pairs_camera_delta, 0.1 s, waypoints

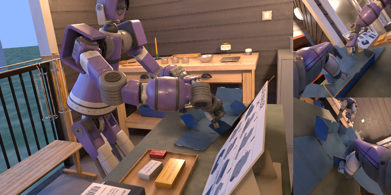R 280 107 1008, 46 83 32, 27 -48 84, 0, tips 18 36 106, 20 50 107, 6 45 70, -10 40 61. L 235 0 1189, 33 87 -36, -23 45 86, 38, tips 15 -10 124, 15 -83 125, 6 -44 74, -10 -40 66. Base. Camera 468, -11 -95 -28

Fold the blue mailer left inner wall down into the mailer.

R: position x=+0 y=+1 z=+0 thumb thumb_x=+2 thumb_y=+17 thumb_z=-9 index index_x=+3 index_y=-14 index_z=-9 middle middle_x=+0 middle_y=+0 middle_z=-2 ring ring_x=+0 ring_y=+0 ring_z=+0 | L: position x=+1 y=+0 z=+0 grip=+1 thumb thumb_x=+0 thumb_y=+0 thumb_z=+0 middle middle_x=+0 middle_y=+0 middle_z=+0 ring ring_x=+0 ring_y=+0 ring_z=+0 | base forward=+1 left=+0 turn_left=+0.0
